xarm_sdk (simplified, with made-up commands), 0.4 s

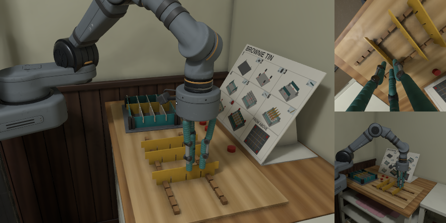R 372 -412 63, 0 0 -100, 31 95 0, 25. Base. Camera -9 -873 470, 50 77 -41, 84 -54 0
arm.set_servo_cartesian([371.8, -411.7, 62.7, 180.0, -0.2, 162.1])
arm.set_gripper_position(163)
base.move(0.0, 0.0, 0.0)

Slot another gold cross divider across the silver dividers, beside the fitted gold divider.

arm.set_servo_cartesian([372.6, -411.4, 53.9, 180.1, -0.1, 162.1])
arm.set_gripper_position(0)
